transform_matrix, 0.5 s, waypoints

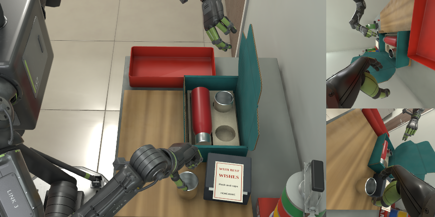R 495 -207 107, 42 -11 -90, 26 97 1, 63, tips 15 8 124, 24 85 126, 6 86 126, -10 40 66, -21 40 59. L 628 234 191, 73 -26 -63, 35 94 2, 66, tips 15 -7 125, 24 -87 125, 6 -87 126, -10 -40 66, -21 -39 59. Camera 441 -790 1086, -1 63 -77, 100 2 0
right matrix: -0.872 0.255 0.417 0.495 0.233 0.967 -0.105 -0.207 -0.430 0.005 -0.903 0.107; gripper: 0.063; thumb: 0.015 0.008 0.124; index: 0.024 0.085 0.126; middle: 0.006 0.086 0.126; ring: -0.010 0.040 0.066; little: -0.021 0.040 0.059
left matrix: -0.588 0.345 0.732 0.628 0.229 0.938 -0.259 0.234 -0.776 0.016 -0.631 0.191; gripper: 0.066; thumb: 0.015 -0.007 0.125; index: 0.024 -0.087 0.125; middle: 0.006 -0.087 0.126; ring: -0.010 -0.040 0.066; little: -0.021 -0.039 0.059

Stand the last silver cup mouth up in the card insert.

right matrix: -0.872 0.255 0.417 0.495 0.233 0.967 -0.105 -0.206 -0.430 0.005 -0.903 0.078; gripper: 0.068; thumb: 0.015 0.006 0.124; index: 0.024 0.088 0.126; middle: 0.006 0.089 0.126; little: -0.021 0.040 0.058
left matrix: -0.588 0.345 0.731 0.628 0.229 0.938 -0.259 0.234 -0.776 0.015 -0.631 0.191; thumb: 0.015 -0.006 0.125; index: 0.024 -0.088 0.125; little: -0.022 -0.039 0.059
